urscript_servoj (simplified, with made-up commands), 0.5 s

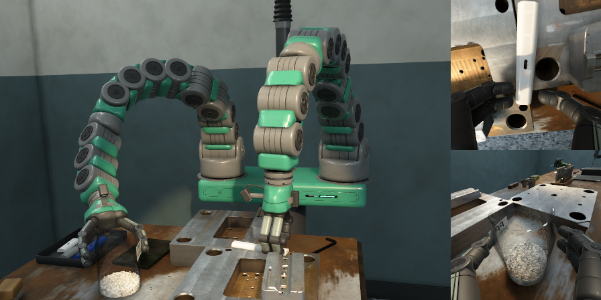R joints -1 15 30 23 58 13 -49, 793 -252 82, 73 57 -37, 61 -79 0, 96, tips 0 -57 147, 12 57 148, -12 57 148. L joints -17 15 4 17 -6 21 3, 678 67 58, 0 0 -100, -98 20 0, 33, tips 0 26 130, 12 -24 130, -12 -24 130. Camera 1539 173 433, -95 -24 -18, -24 97 -3
right: servoj([-0.0243, 0.2685, 0.5157, 0.3945, 1.0168, 0.2208, -0.8492])
right: rq_move(60)
right: set_thumb([0.000, -0.057, 0.147])
right: set_index([0.012, 0.057, 0.148])
right: set_middle([-0.012, 0.057, 0.148])
left: servoj([-0.3037, 0.2668, 0.0662, 0.3044, -0.0984, 0.3737, 0.0494])
left: rq_move(188)
left: set_thumb([0.000, 0.026, 0.130])
left: set_index([0.012, -0.024, 0.130])
left: set_middle([-0.012, -0.024, 0.130])

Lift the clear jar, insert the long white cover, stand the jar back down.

right: servoj([-0.0494, 0.2727, 0.5209, 0.3884, 1.0278, 0.2210, -0.8509])
right: rq_move(39)
right: set_thumb([0.000, -0.060, 0.145])
right: set_index([0.012, 0.061, 0.147])
right: set_middle([-0.012, 0.061, 0.147])
left: servoj([-0.3033, 0.2699, 0.0671, 0.3068, -0.0979, 0.3674, 0.0478])
left: set_thumb([0.000, 0.025, 0.130])
left: set_index([0.012, -0.024, 0.131])
left: set_middle([-0.012, -0.024, 0.131])
